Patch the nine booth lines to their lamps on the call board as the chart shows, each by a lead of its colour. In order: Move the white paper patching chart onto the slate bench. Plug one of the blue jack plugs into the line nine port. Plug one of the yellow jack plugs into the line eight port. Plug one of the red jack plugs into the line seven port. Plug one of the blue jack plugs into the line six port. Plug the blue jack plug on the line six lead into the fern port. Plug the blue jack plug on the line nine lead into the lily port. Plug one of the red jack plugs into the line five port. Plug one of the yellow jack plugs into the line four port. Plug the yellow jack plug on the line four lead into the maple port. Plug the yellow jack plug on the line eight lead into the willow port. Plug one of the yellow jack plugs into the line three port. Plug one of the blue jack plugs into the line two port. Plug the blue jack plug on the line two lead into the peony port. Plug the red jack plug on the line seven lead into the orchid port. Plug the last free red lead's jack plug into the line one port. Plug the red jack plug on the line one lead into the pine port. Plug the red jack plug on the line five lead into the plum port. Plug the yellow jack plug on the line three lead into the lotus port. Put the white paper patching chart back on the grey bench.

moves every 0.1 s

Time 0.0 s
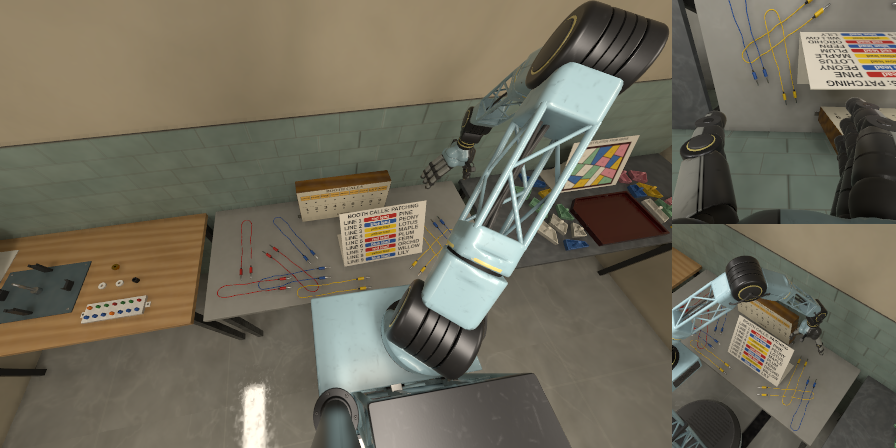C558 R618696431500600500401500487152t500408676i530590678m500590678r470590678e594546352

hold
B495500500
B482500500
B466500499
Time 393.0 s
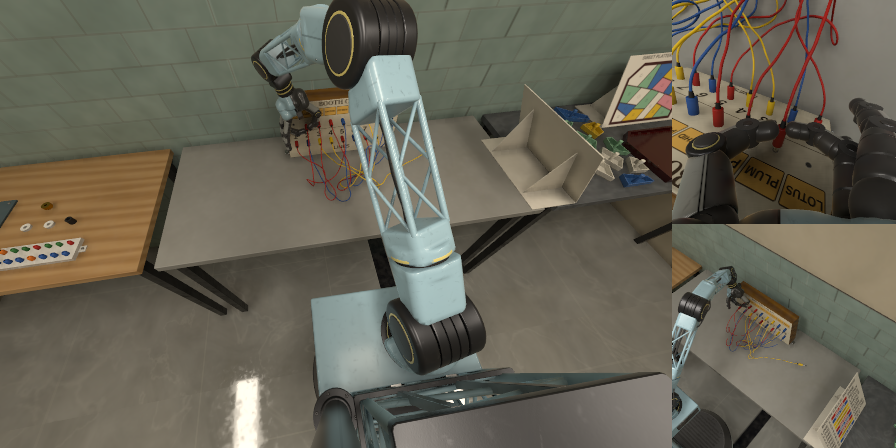C558 R469653455529595511411531466007t500482658i530594676m500512660r470594677e509544359

R500500500t500507497i500501500m500489494
R501501499501500501500t500501499i500500501m500498499
R501501498504500502500t500499500m500501500
R502502497507500503500
R502504497508500503500t500499500i500499500
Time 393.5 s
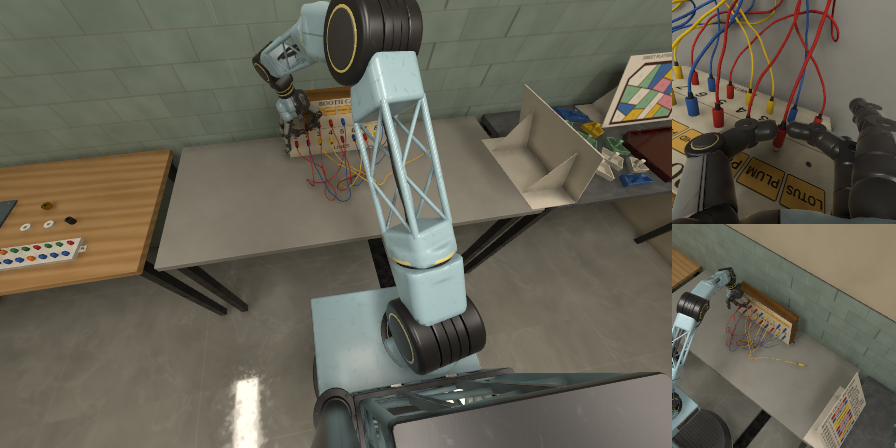C558 R469654454526595516410531468010t500480658i530594677m500514660r470594677e511541356

R502505497508501502500t500499500m500501500
Rt500495500m500504500
R500501499502500501500t500495500i500515493m500507499r500514493
Rt500495500i500517491m500506500r500517491
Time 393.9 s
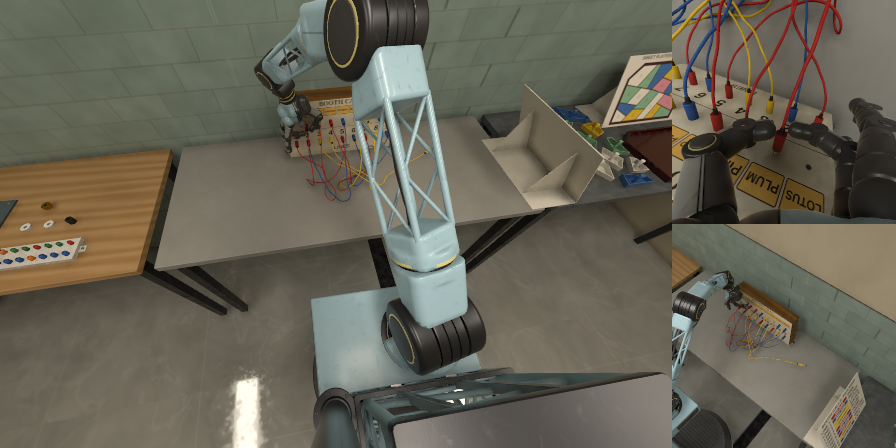C558 R470655454525594523409531471016t500477658i530596676m500517660r470596676e511537353

Rt500498500i500517490m500503500r500517490
Rt500504500i500521485m500498500r500521485
Rt500508500m500495500
Rt500507500m500495500
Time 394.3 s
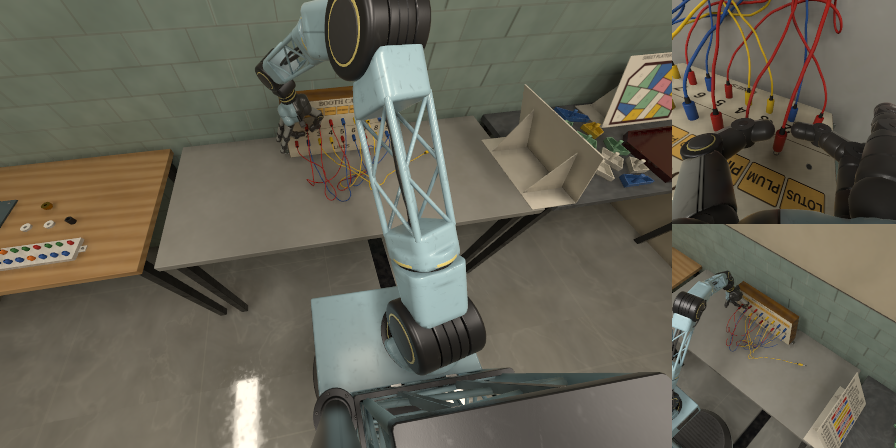C558 R470655454524594523409531471017t500478658i530621660m500518660r470621660e511537353

R500500500t500505500m500495500
Rt500498500m500495500
Rt500498500m500495500
Rt500501499m500497498r500502498
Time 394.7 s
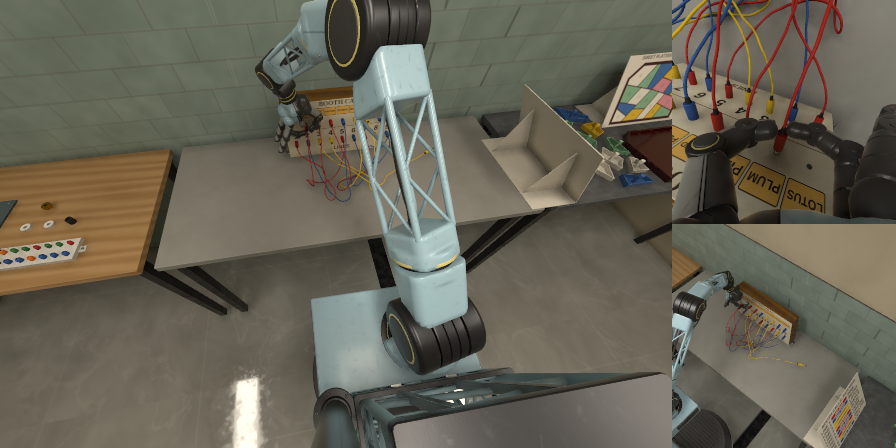C558 R470655454524594523409531471010t500479658i530623659m500513660r470623659e511537353

Rt500508496i500498501m500489493r500499501
Rt500514493i500495504m500482488r500495504
Rt500514492i500491507m500480486r500492507
Rt500512494i500493506m500483490r500491507
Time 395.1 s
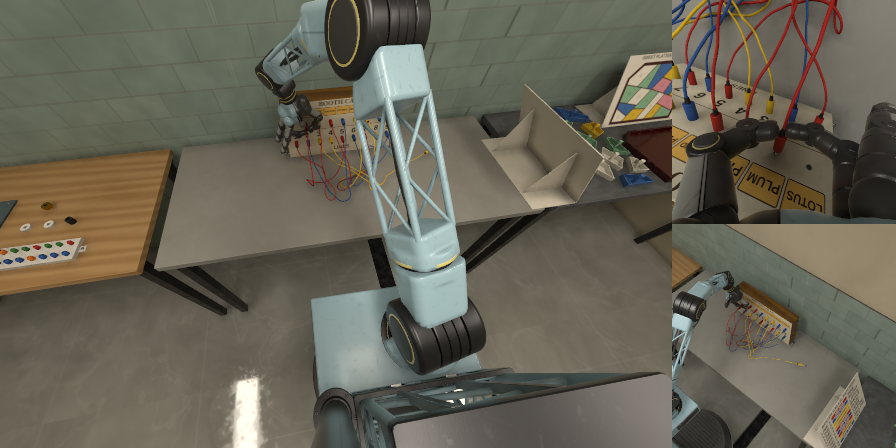C558 R470655454524594523409531471005t500482657i530615665m500510658r470618663e511537353

Rt500513493i500495504m500481488r500492506
R500499501t500514493i500498502m500480488r500492506
Ri500498501r500494504
R500500502i500498501
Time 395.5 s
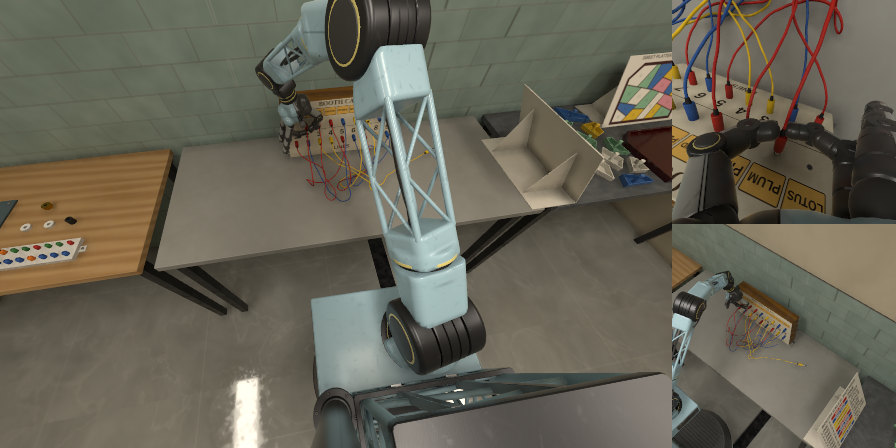C558 R470655454524594523409531471004t500483657i530609669m500510658r470609670e511537353

R499500504
R499500506t500514493i500502499m500479487r500498501
R499499508r500497502
R498499510
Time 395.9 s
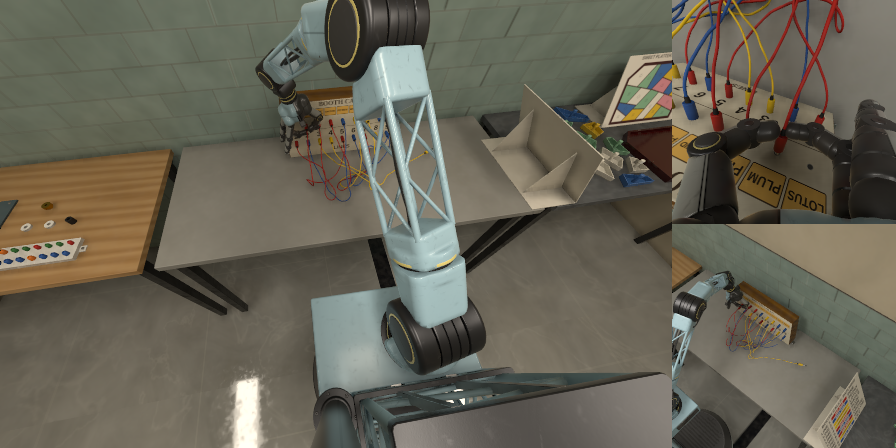C558 R470655455524594523409531471004t500483657i530605672m500511658r470606671e511538354

R498499511500501500500r500497502
R498500511r500499500
R499500510500501500500
R499500509500501500500
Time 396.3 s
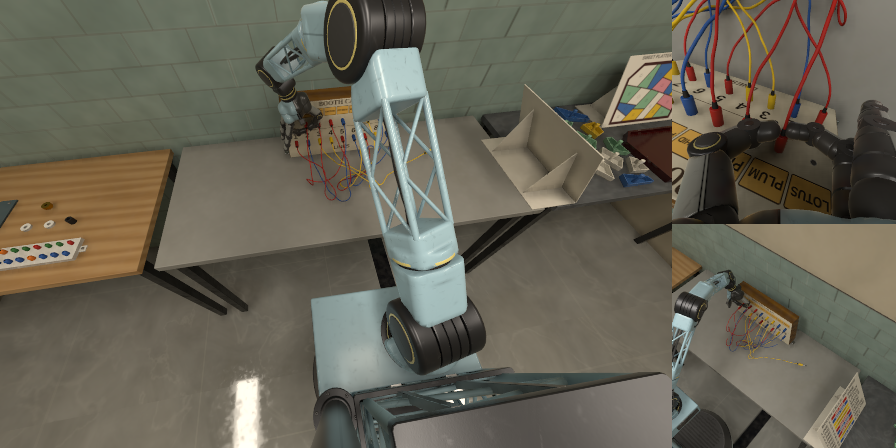C558 R469655457524594523409531472004t500483657i530607671m500511659r470603673e510539356

R499500510m500478487r500497501
R498500513r500495502
R498499515501501500500
R500502502500500500500r500495502
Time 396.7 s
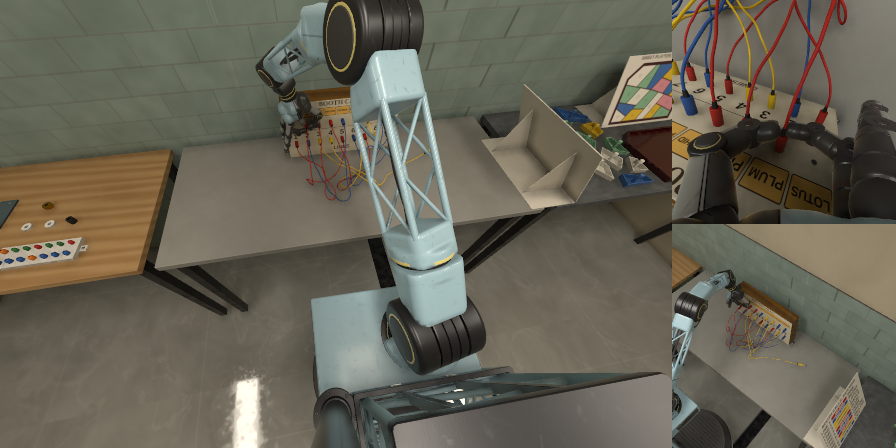C558 R469655458525594523409531473004t500484657i530607671m500511659r470599674e510540357

Rr500495502
hold
hold
hold
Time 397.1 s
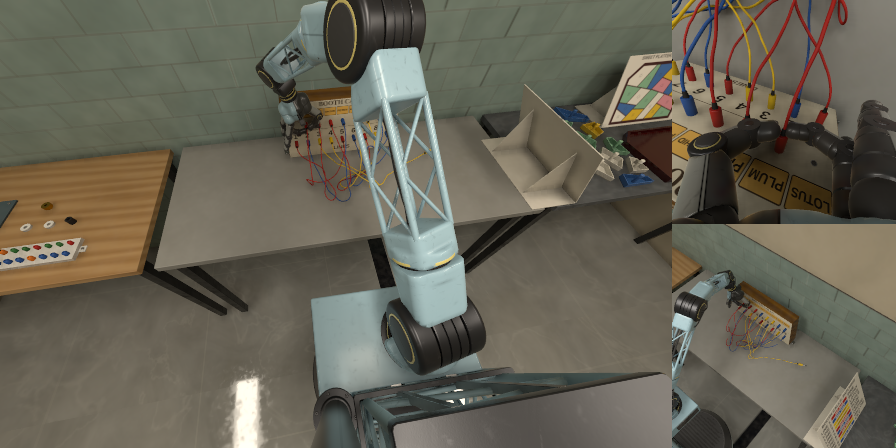C558 R469655457524594524409531472004t500484657i530607671m500511659r470594676e510539355

R500501503
R500501502t500511494i500504497m500483490r500505498
Rt500501498i500505496m500496496r500517491
Rt500493501i500513490m500510501r500522487
Rt500491501i500514489m500513501r500525483
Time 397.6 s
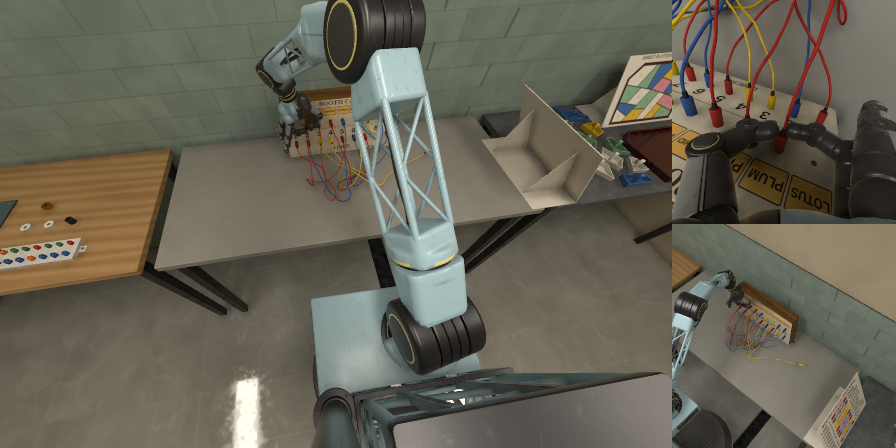C558 R470655457524594523409531472010t500481657i530610669m500514658r470611667e510539355

R500500501t500491501i500513490m500514502
R500493495t500492501i500508494
R503484488t500493501i500506495m500503500
R511474475t500498501i500505496m500499500
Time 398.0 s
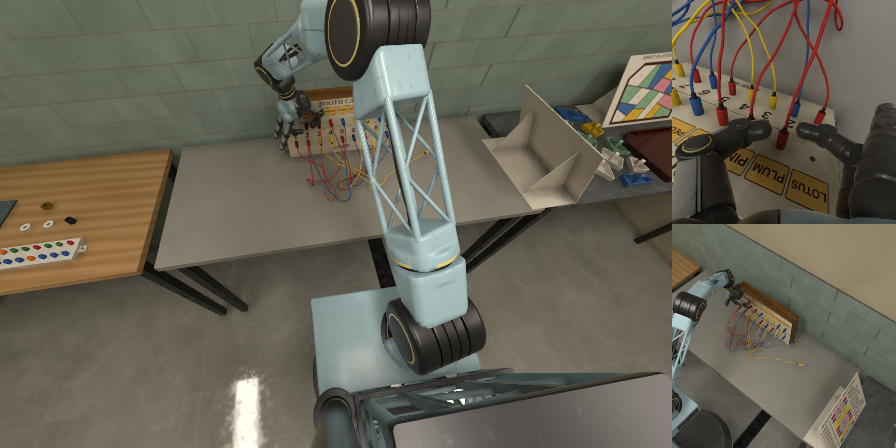C558 R470651454525594523409531472030t500472658i530620662m500525660r470624657e511537353

R523469465500501500500t500501500i500506495
R536468461499502500500
R547471462499503501500t500502500
R556476468498504501500
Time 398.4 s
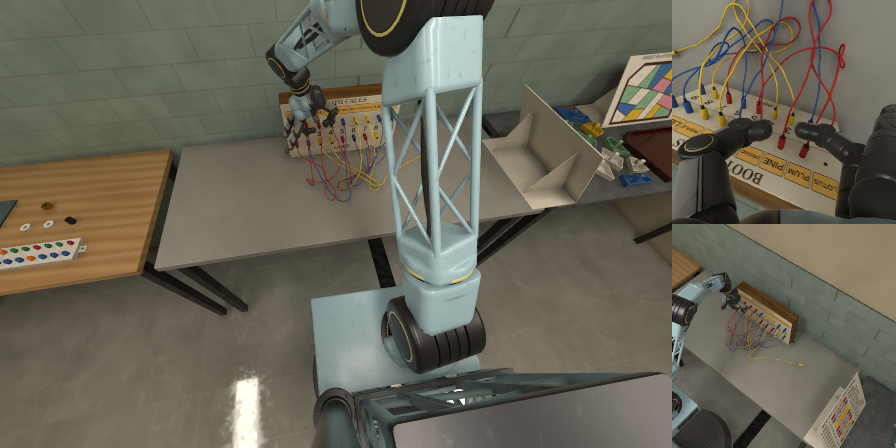C558 R486639438524594523408530475027t500474658i530623658m500524660r470624657e521522338

R561480473498505501500
R564485480498506501500
R567488487498506501500
R570490493498507502500
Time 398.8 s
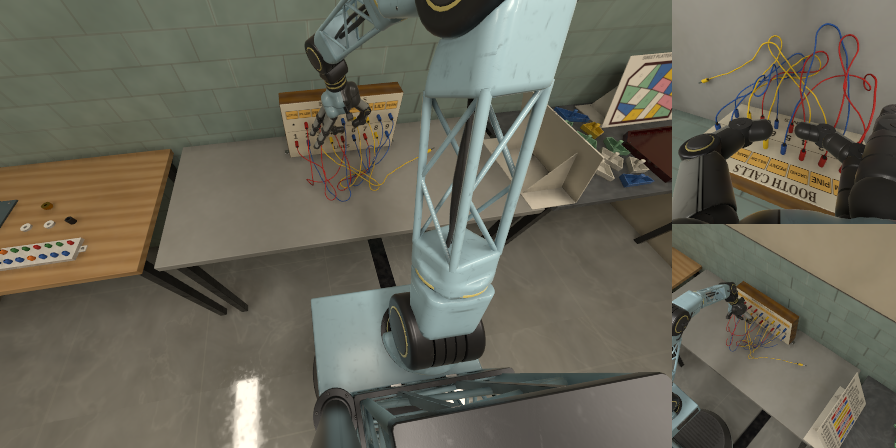C558 R513633431524595520406528481026t500474658i530623658m500524660r470624657e532512324

R570493497498508502500
R569495501498509502500
R569497504499509502500
R569498508499510503500
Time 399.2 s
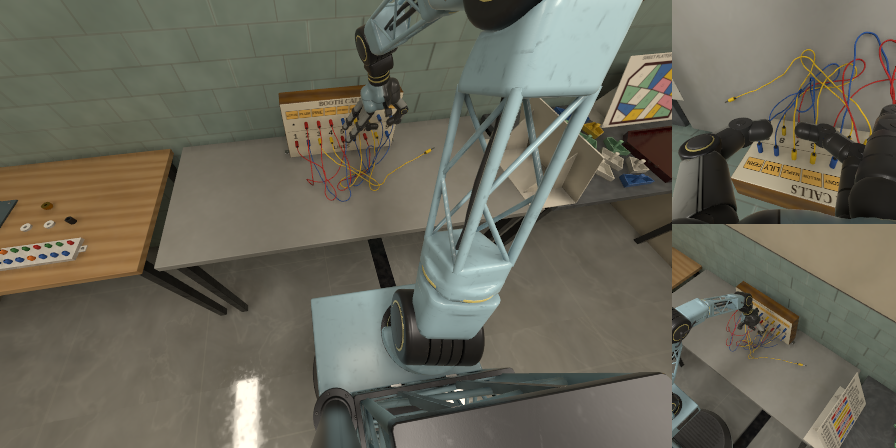C558 R541631431522596515403524493026t500474658i530623658m500524660r470624657e542510320

R569500510499511503500
R568503514499513503500
R567505516499514503500
R566508519499516504500
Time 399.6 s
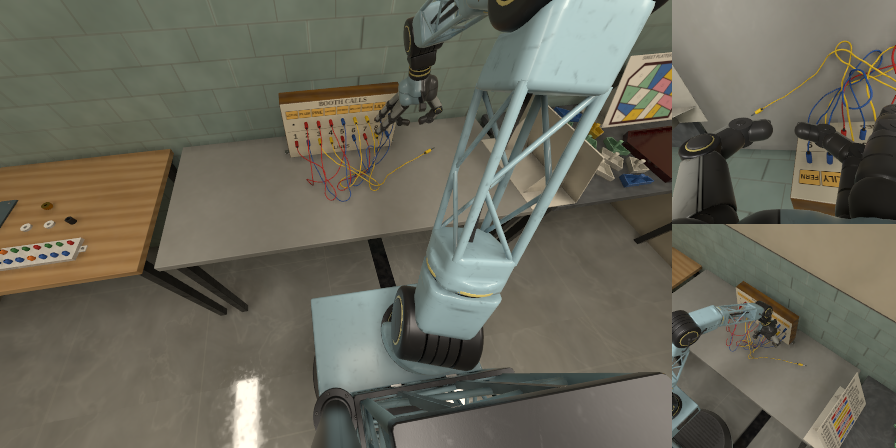C558 R569632437519598509402518511026t500474658i530623658m500524660r470624657e551513326

R565511522500517505500
R562516526500519506500
R559521530501521506500
R552529534502523506500
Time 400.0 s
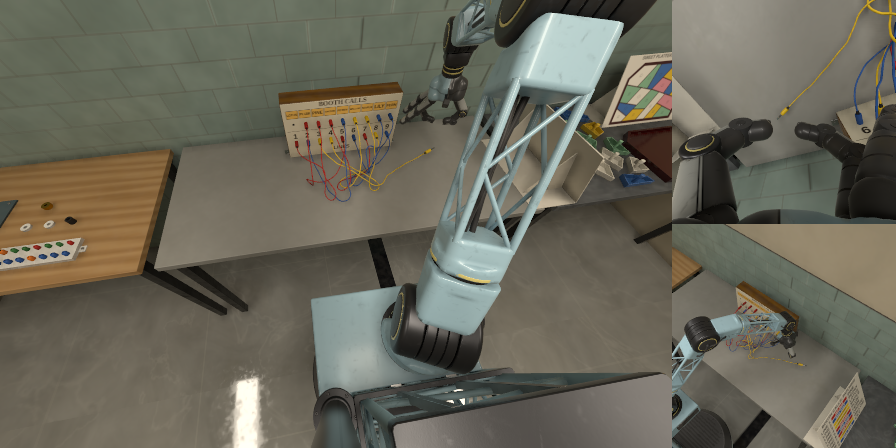C558 R595640448512599505408510539026t500474658i530623658m500523660r470624657e562523339

R544536536502524507500
R532545537503523506500
R520553536503521505500
R506559532504517504500
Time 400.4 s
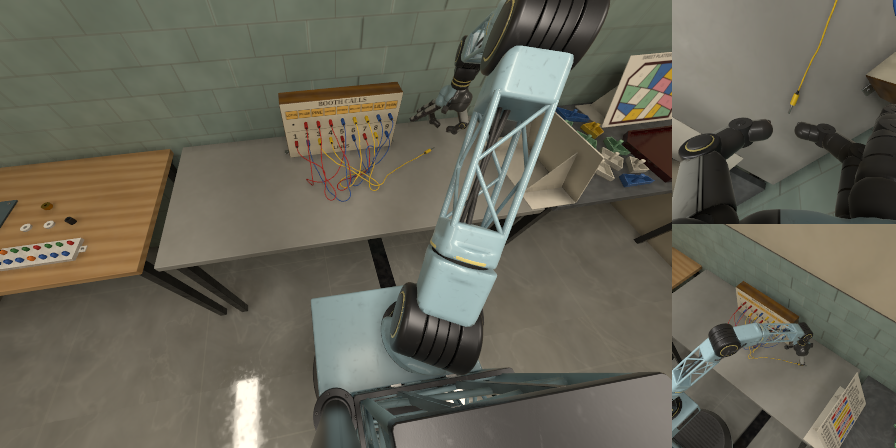C558 R607659463505600504425501566026t500474658i530623658m500523660r470624657e572540357

R496561527504514504500
R492556520503511503500
R491547514503507501500
R493534508503504500500
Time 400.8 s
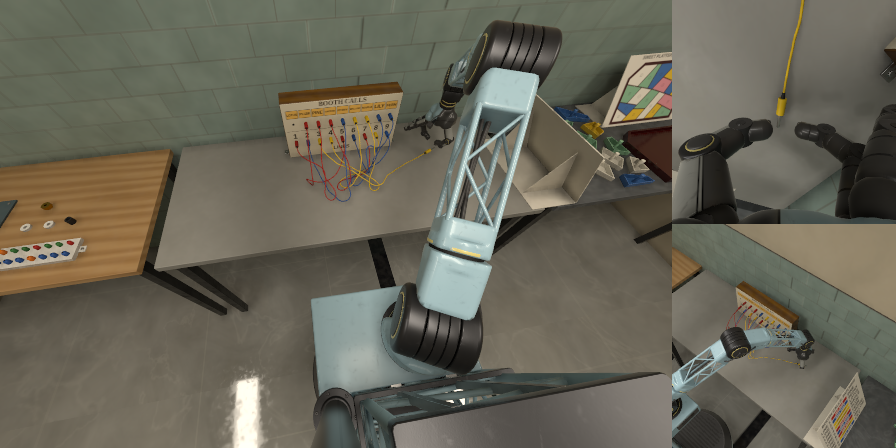C558 R604681470502600507435496576026t500474658i530623658m500523660r470624657e574555368

R495522504502502500500
R497510502501501500500
R498504500
hold
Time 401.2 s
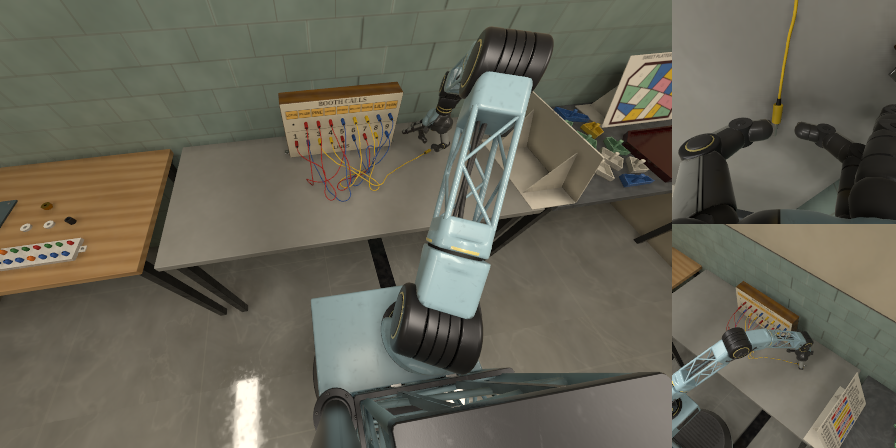C558 R604685471502600508437495577026t500474658i530623658m500523660r470624657e574558371

hold
hold
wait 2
R499500501
hold
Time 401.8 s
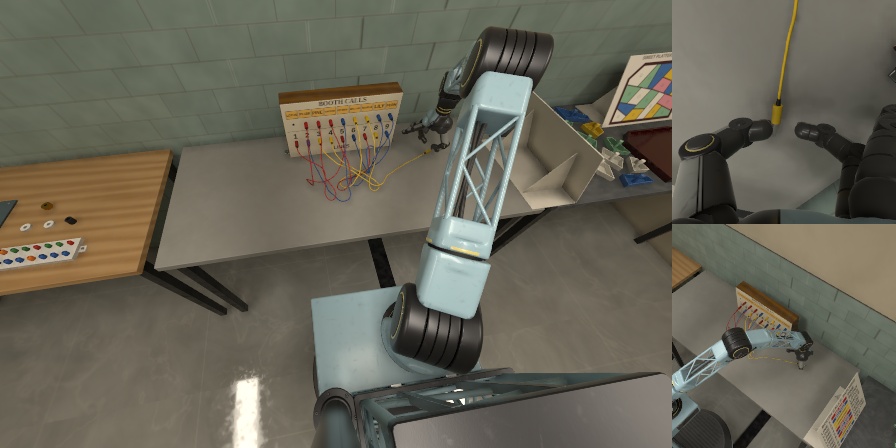C558 R603685471502600508436495577026t500474658i530623658m500523660r470624657e574558370

hold
hold
R498500496500497500500
R497501492501495500500
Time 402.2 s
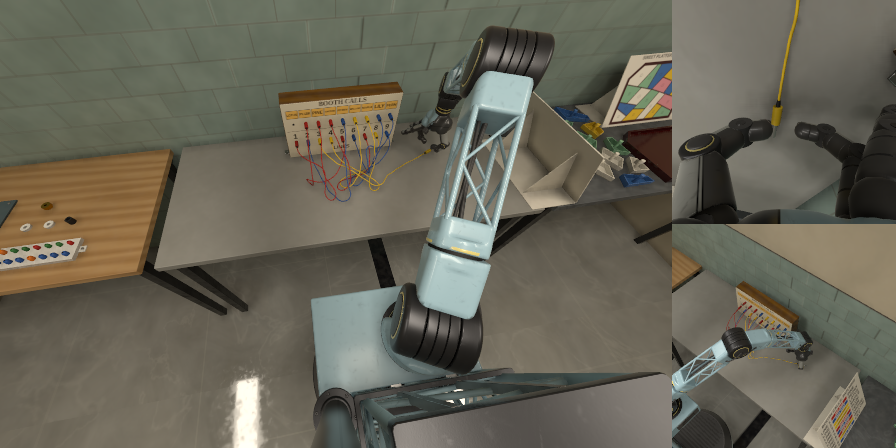C558 R603686470502600508434495575026t500474658i530623658m500523660r470624657e574557370

R497505492501495500500
R498510494500496500500
R498517497500497500500
R499518498
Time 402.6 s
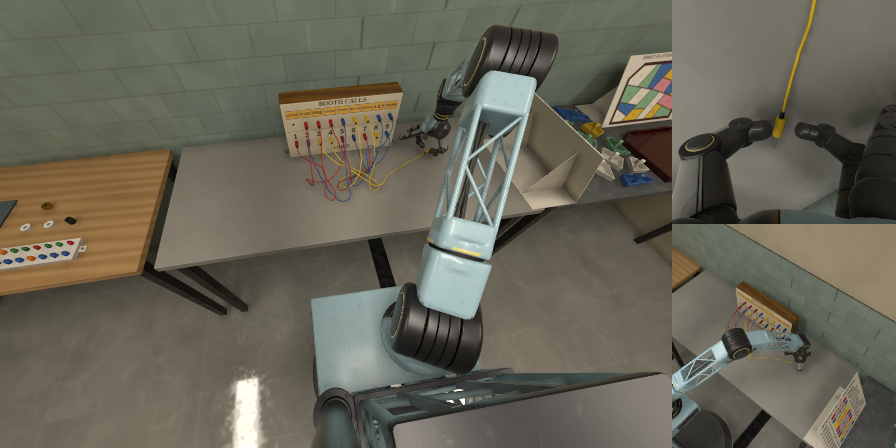C558 R602691468501600509430495572026t500474658i530623658m500523660r470624657e575557370

R500514499
R500509500
R500506500
R500503500
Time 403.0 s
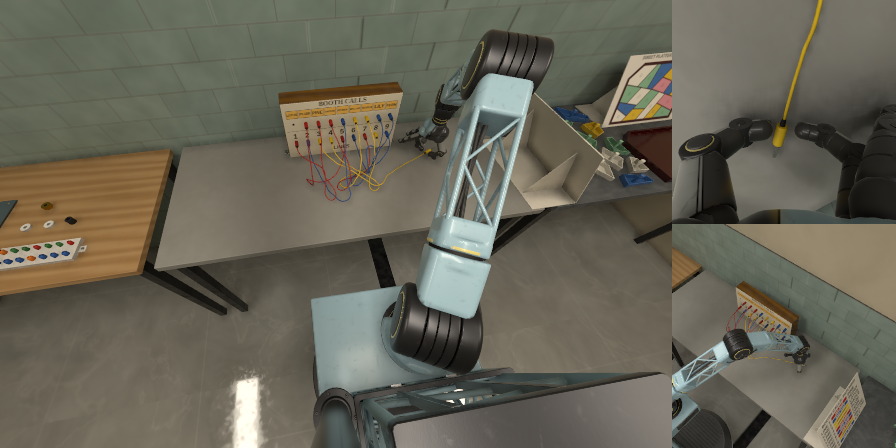C558 R602694468501600509430495572026t500474657i530623658m500523660r470624657e576559371

hold
hold
R499501498t500502501m500497500
R499500497t500503501m500495500
R499501498t500503501
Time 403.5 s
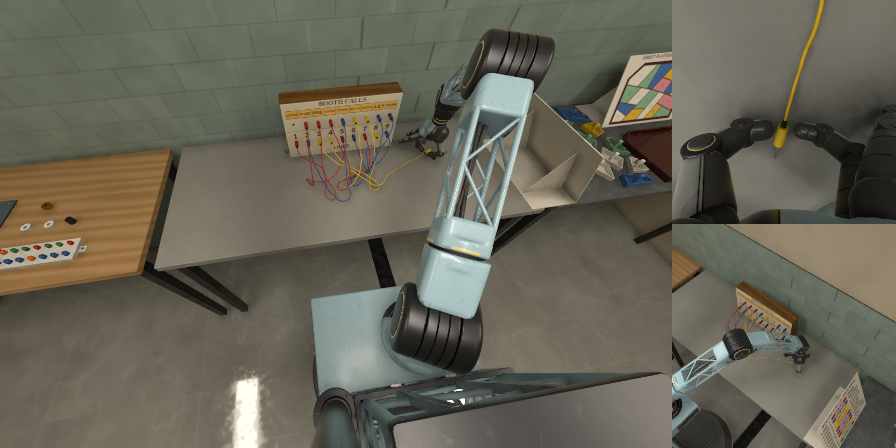C558 R602694468502600509430495572021t500476658i530623658m500520660r470624657e575559371

R500503499t500504500m500495500
Rm500495500
Rt500503500m500495500
Rt500503501m500495500
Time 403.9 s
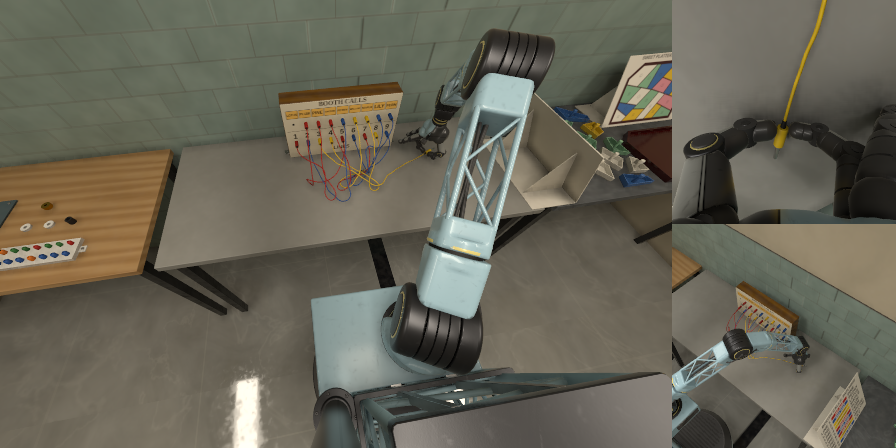C558 R602694468502600509430495572013t500479657i530623658m500515660r470624657e576559371

Rt500503501m500495500
Rt500501500m500497498
R499502500t500504497i500498501m500490494r500495504
R499500500t500509495i500494505m500483489r500493506
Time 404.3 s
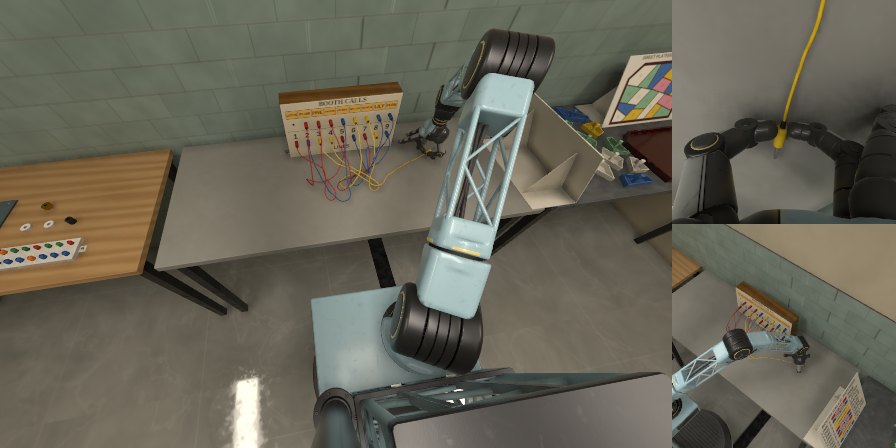C558 R602694467502600509430495572009t500481657i530621660m500513659r470622659e576559371

R499496500t500511494i500491507m500481488r500493506
R500492500t500512494i500493506m500481489r500492506
R500489500i500495504r500492506
R500486500i500497502r500492506
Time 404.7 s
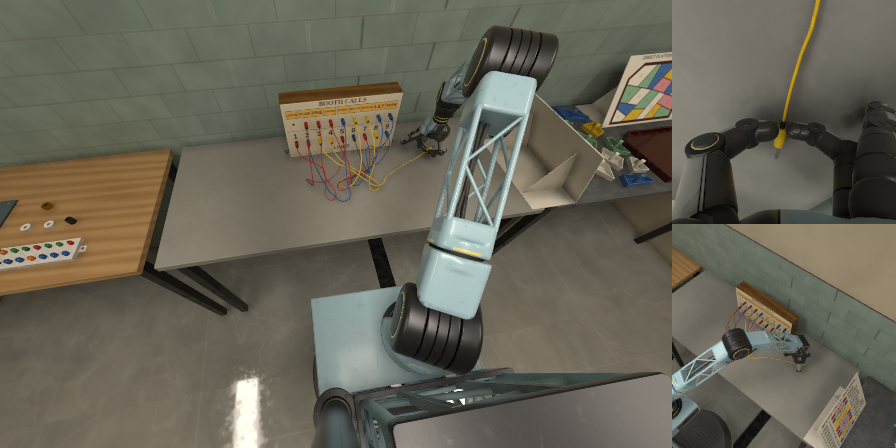C558 R602691467501600509430495572007t500482657i530611668m500512659r470613666e575557370

R500483500t500512494r500492505
R500482500i500498501m500481489r500492505
R500484500r500492505
R500490500r500492505
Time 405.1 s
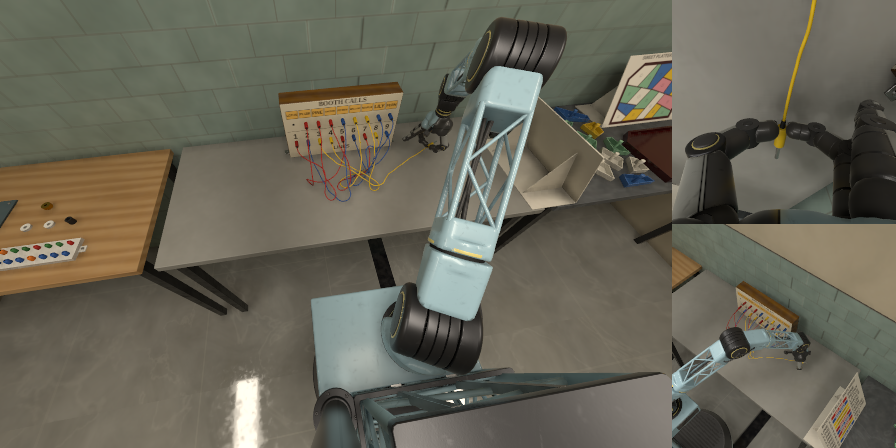C558 R602684467501600509430495572007t500482657i530604673m500512659r470604672e575554368

hold
hold
hold
R500490497
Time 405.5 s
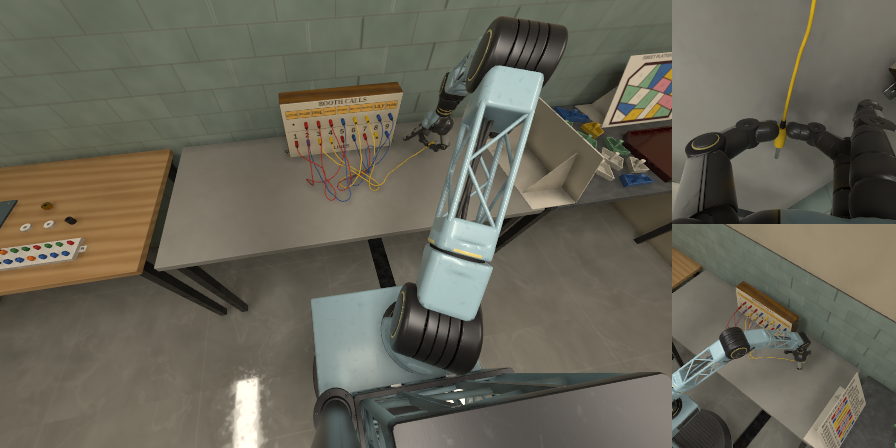C558 R602684467501600509431495572007t500482657i530603673m500512659r470599675e575553367

R501479492499499500500
R501465480499496499500
R500458468498493499500
R497452458498491498500
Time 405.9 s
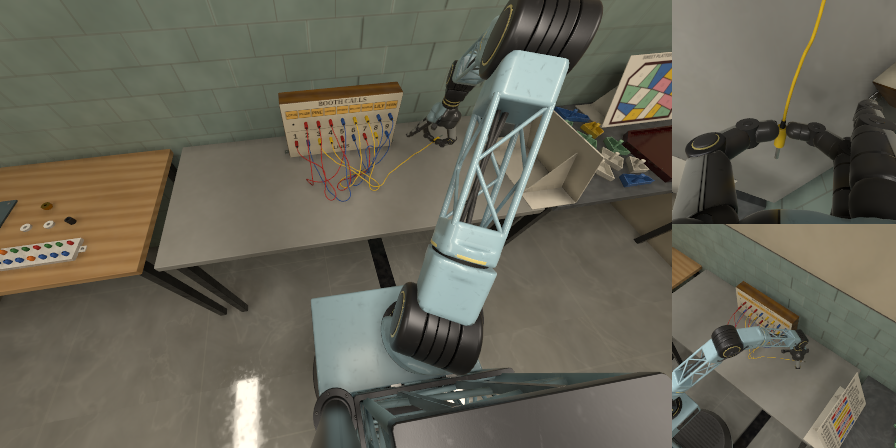C558 R602669458502600508426496567007t500482657i530603673m500512659r470599675e574543359

R493452453497489498500
R487454450496488497500
R481457449496487497500
R471461451496486496500
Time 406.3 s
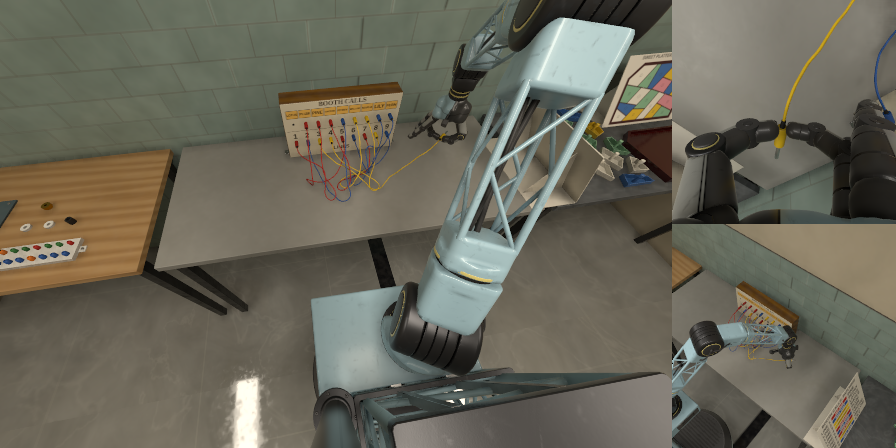C558 R596651437506600505415502553007t500482657i530603673m500512659r470599675e568525340

R463465453496485496500
R454470458495484495500
R447474462495484495500
R441479467496484495500
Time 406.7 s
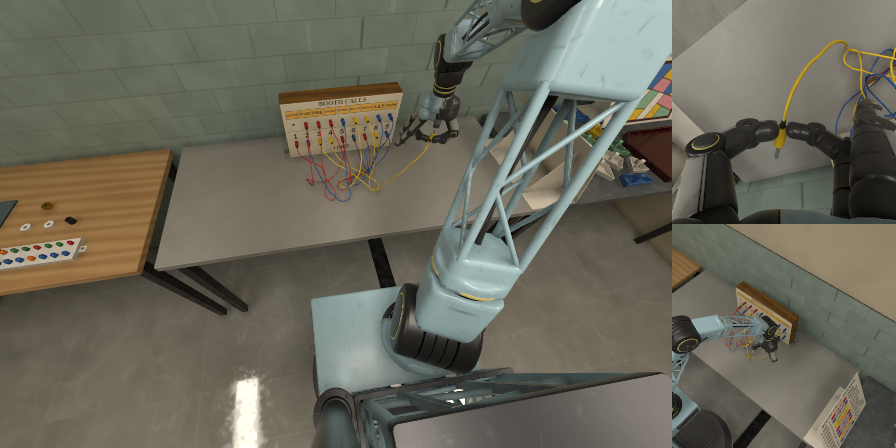C558 R577639420512599503406511532007t500482657i530603673m500512659r470599675e557512322

R438483470497484496500
R436487474497485496500
R434491478497486496500
R432494483498487496500
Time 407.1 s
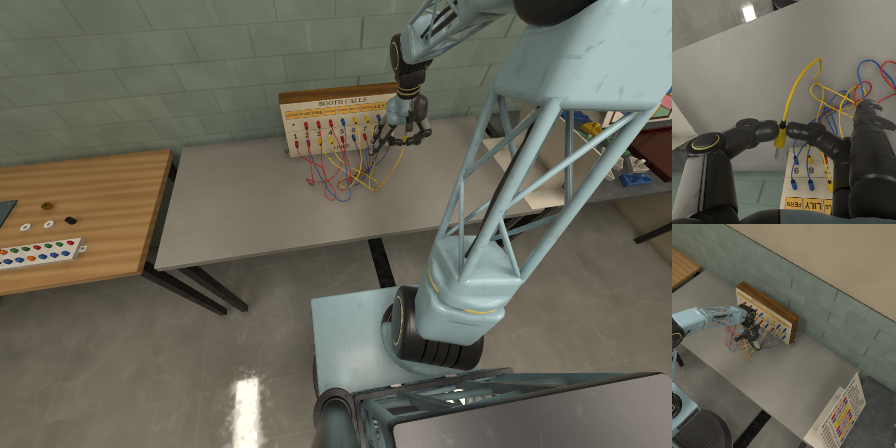C558 R550634410518598503402517511007t500482657i530603673m500512659r470599675e547506310

R432496485499488496500
R431498488499489496500
R431501490499489497500
R431503495499489497500
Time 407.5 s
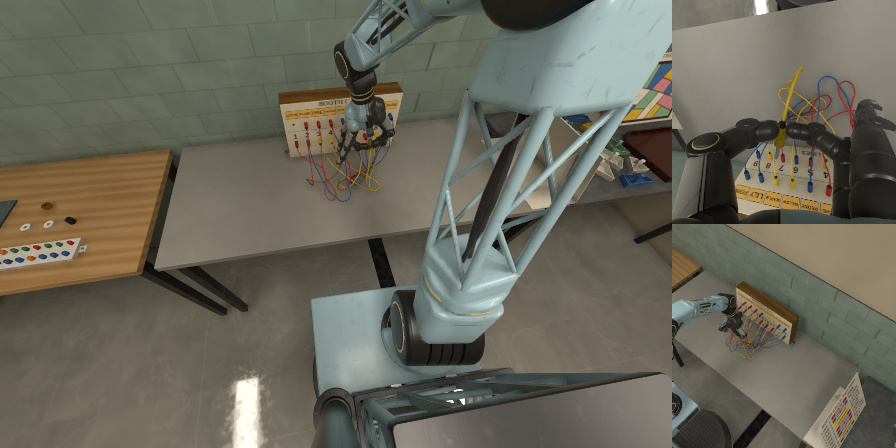C558 R522633406523597506403523495007t500482657i530603673m500512659r470599675e540506308

R431505498499490497500
R431508503500491497500
R432510507500492498500
R434513514500492498500
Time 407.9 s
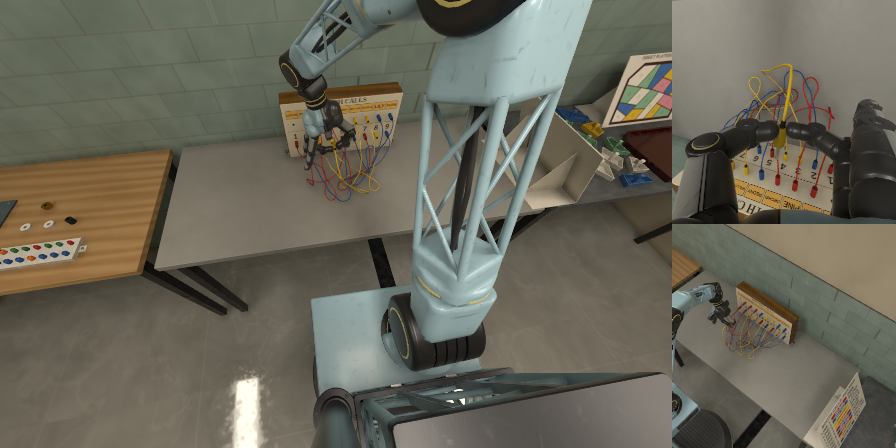C558 R493636408527596508405528483007t500482657i530603673m500512659r470599675e530510318

R437516520500493498500
R442519530501494499500
R448521537501495499500
R456523545501496500500
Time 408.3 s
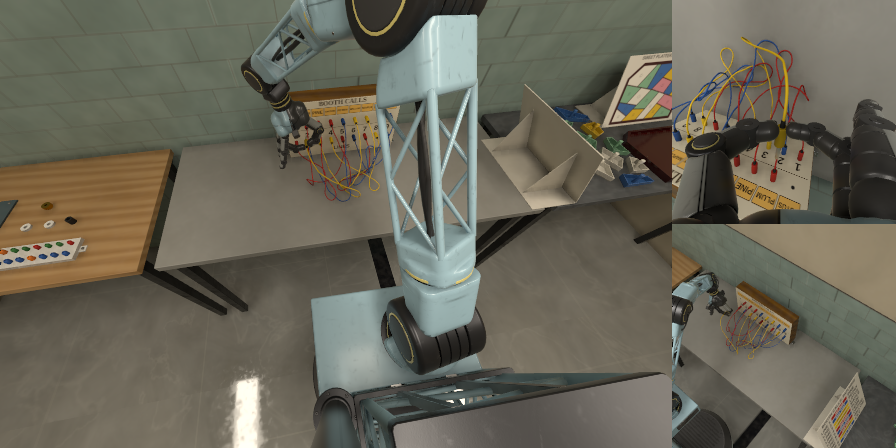C558 R469644421529595510408530475007t500482657i530603673m500512659r470599675e518521335

R463525550501497500500
R473522549
R482517544501499500500
R490511533
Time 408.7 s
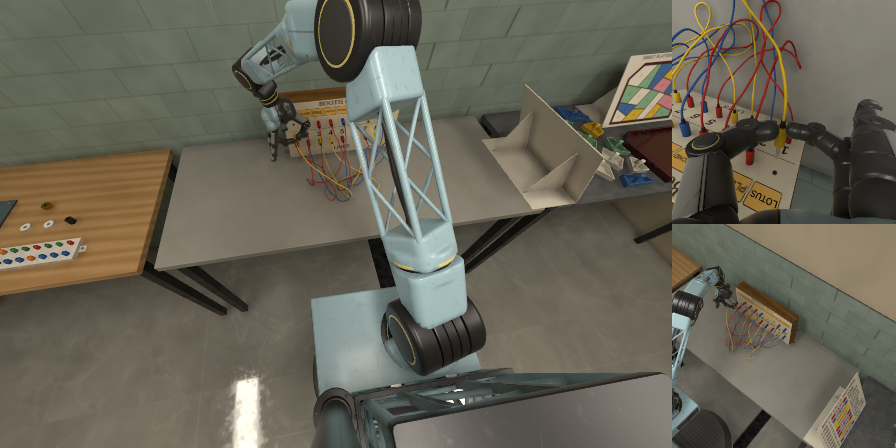C558 R459653440529595511409531473007t500482657i530603673m500512659r470599675e508537352

R496506522
R500502511
R501500505
hold
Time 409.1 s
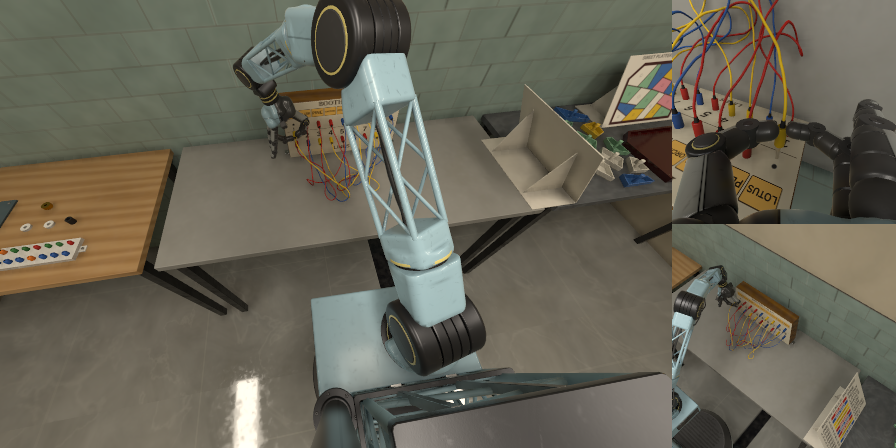C558 R458654444529595511409531474007t500482657i530603673m500512659r470599675e506541355

hold
hold
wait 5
R500499501
R500498503
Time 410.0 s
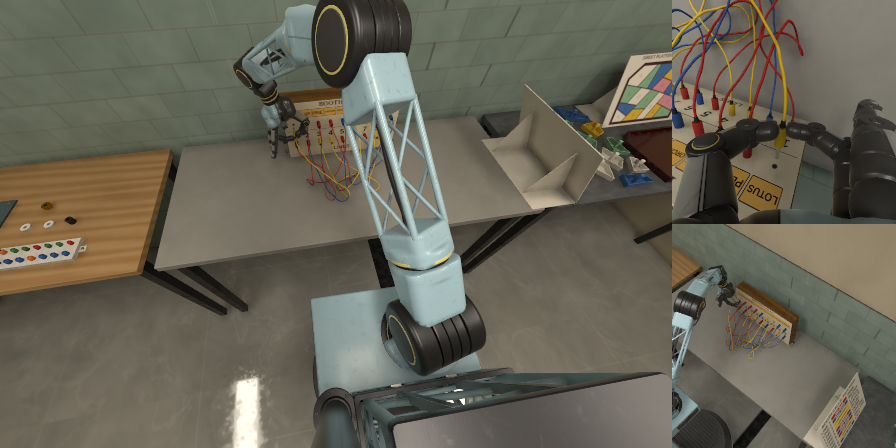C558 R458654444529595512409531474007t500482657i530603673m500512659r470599675e506541355

R500498505
R500499505
R500500504
R499500504
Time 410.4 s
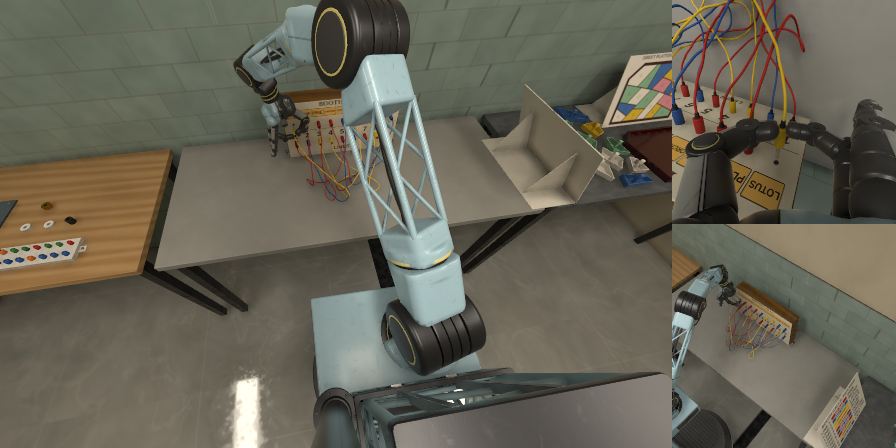C558 R458653446529595512409531473007t500482657i530603673m500512659r470599675e506542356

R499500504
R499500504
R500500504
R499500505
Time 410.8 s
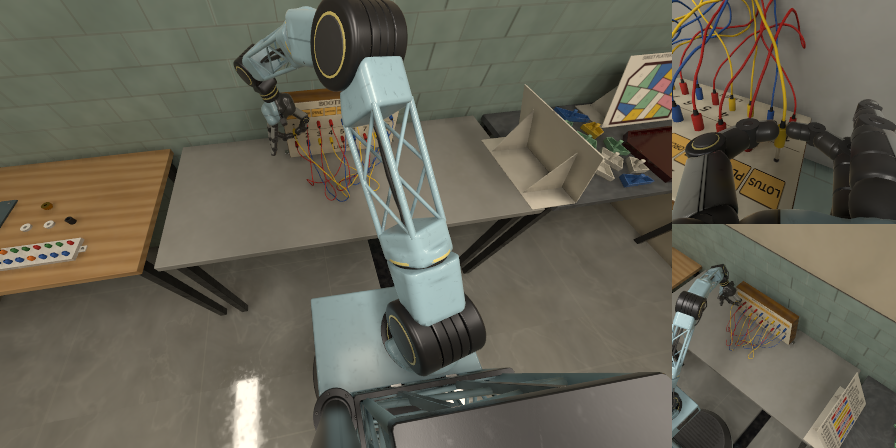C558 R458653448529595512409531473007t500482657i530603673m500512659r470599675e505544357

R499501505
R499502504
R500502504
R500500505
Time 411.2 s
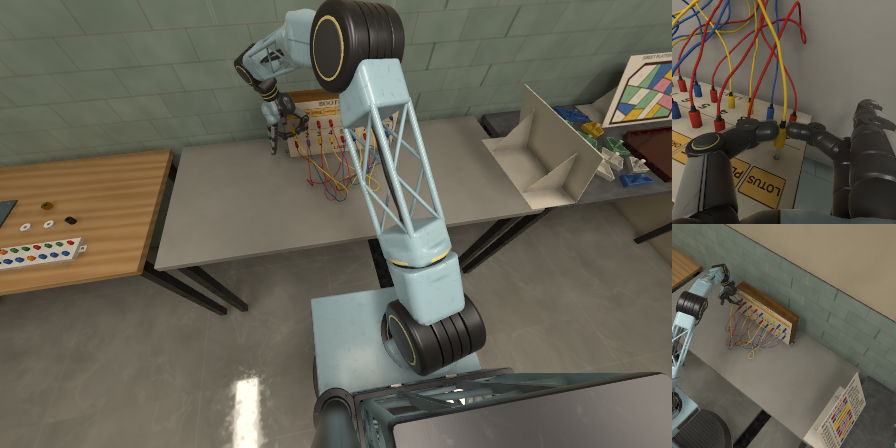C558 R457654450529595512409531474007t500482657i530603673m500512659r470599675e505545358

R499499505
R499499506
R499499506
R499500507
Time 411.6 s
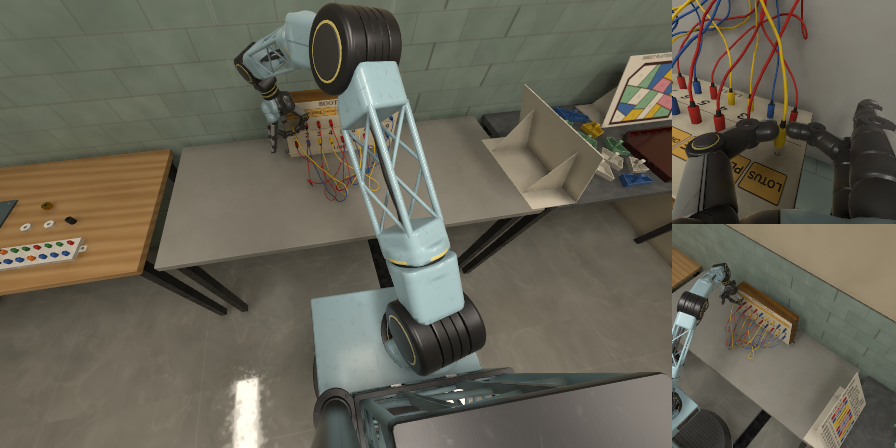C558 R457654452529595512409531474007t500482657i530603673m500512659r470599675e504547360

R499500506
R500500504
hold
hold
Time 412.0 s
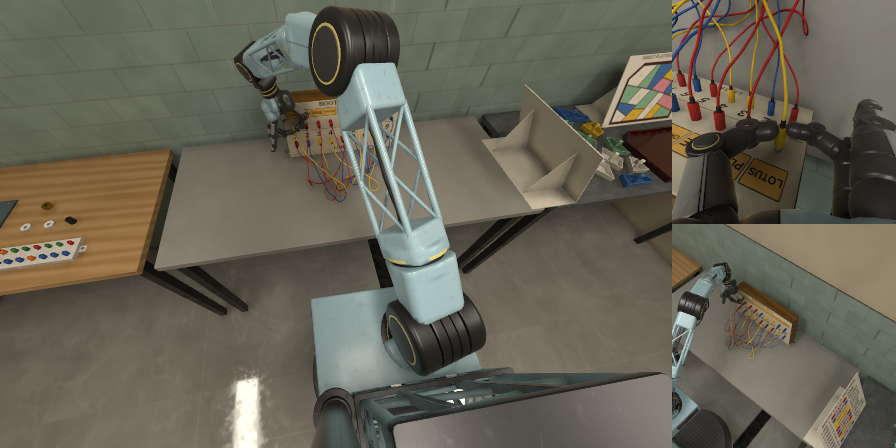C558 R457654453529595512409531474007t500482657i530603673m500512659r470599675e504548360

hold
R500500500t500506497i500503498m500489494
R501501500501499501500t500501500i500501500m500498500
R501501499504498501500t500499500m500501500
